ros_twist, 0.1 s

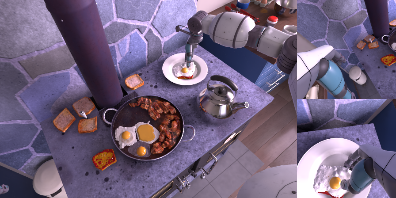R 850 -429 50, -40 42 -81, 56 -59 -58, 25, tips 21 35 153, 33 81 155, 9 81 154. L 515 482 334, 0 0 -100, -100 0 0, 119, tips 21 14 152, 30 -130 154, 6 -130 154. Base. Camera 268 185 839, 52 -28 -80, -56 -82 -7

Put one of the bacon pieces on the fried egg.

right_twist: {linear: {x: 0.011, y: -0.008, z: 0.005}, angular: {x: 0.00, y: 0.00, z: 0.00}}
right_gripper: {position: 0.025}
right_thumb: {thumb_x: 0.000, thumb_y: 0.000, thumb_z: 0.000}
right_index: {index_x: 0.000, index_y: 0.000, index_z: 0.000}
right_middle: {middle_x: 0.000, middle_y: 0.000, middle_z: 0.000}
left_twist: {linear: {x: 0.000, y: 0.000, z: 0.000}, angular: {x: 0.00, y: 0.00, z: 0.00}}
left_gripper: {position: 0.119}
left_thumb: {thumb_x: 0.000, thumb_y: 0.000, thumb_z: 0.000}
left_index: {index_x: 0.000, index_y: 0.000, index_z: 0.000}
left_middle: {middle_x: 0.000, middle_y: 0.000, middle_z: 0.000}
cmd_vel: {linear: {x: 0.000, y: 0.000}, angular: {z: 0.00}}
